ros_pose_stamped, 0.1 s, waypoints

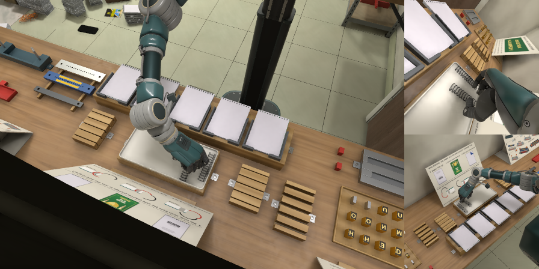R 653 -70 75, 16 1 -99, -7 100 0, 15, tips 17 25 106, 17 68 108, 7 43 74, -10 40 66, -22 40 59. Base. Camera 935 83 817, -46 -18 -87, -38 93 1
pose: {position: {x: 0.6532, y: -0.0702, z: 0.0746}, orientation: {x: -0.035, y: 0.996, z: 0.001, w: 0.079}}
gripper: {position: 0.0153}
thumb: {thumb_x: 0.0174, thumb_y: 0.0255, thumb_z: 0.1061}
index: {index_x: 0.0171, index_y: 0.0683, index_z: 0.1076}
middle: {middle_x: 0.0065, middle_y: 0.0432, middle_z: 0.0740}
ring: {ring_x: -0.0097, ring_y: 0.0398, ring_z: 0.0661}
little: {little_x: -0.0216, little_y: 0.0396, little_z: 0.0591}
base: {forward: 0.0000, left: 0.0000, turn_left: 0.000}

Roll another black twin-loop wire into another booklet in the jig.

pose: {position: {x: 0.6565, y: -0.0692, z: 0.0709}, orientation: {x: -0.036, y: 0.996, z: -0.002, w: 0.083}}
gripper: {position: 0.0149}
thumb: {thumb_x: 0.0173, thumb_y: 0.0249, thumb_z: 0.1070}
index: {index_x: 0.0168, index_y: 0.0683, index_z: 0.1075}
middle: {middle_x: 0.0065, middle_y: 0.0433, middle_z: 0.0741}
ring: {ring_x: -0.0097, ring_y: 0.0407, ring_z: 0.0654}
little: {little_x: -0.0213, little_y: 0.0398, little_z: 0.0584}
base: {forward: 0.0000, left: 0.0000, turn_left: 0.001}
